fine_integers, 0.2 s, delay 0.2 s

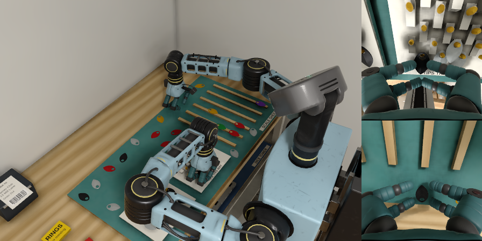R 604 -326 14, -4 0 -100, 2 100 0, 25, tips 19 -21 109, 19 20 109, -19 21 109, -19 -20 109. L 336 -42 31, -3 0 -100, -6 -100 0, 15, tips 19 15 109, 19 -16 108, -19 -6 108, -19 7 108. Base. Camera 6 647 1023, 37 -62 -69, -87 -50 -2
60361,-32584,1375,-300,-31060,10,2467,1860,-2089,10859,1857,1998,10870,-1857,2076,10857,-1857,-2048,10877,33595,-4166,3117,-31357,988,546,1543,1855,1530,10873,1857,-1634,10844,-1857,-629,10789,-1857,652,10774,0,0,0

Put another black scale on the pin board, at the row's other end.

60333,-32544,184,-296,-31066,20,2421,1860,-2010,10901,1857,1998,10969,-1857,2082,10956,-1857,-2048,10976,33729,-4256,2429,-31363,692,550,56,1855,1342,10734,1857,-1248,10623,-1857,-460,10642,-1857,511,10604,-19,24,0
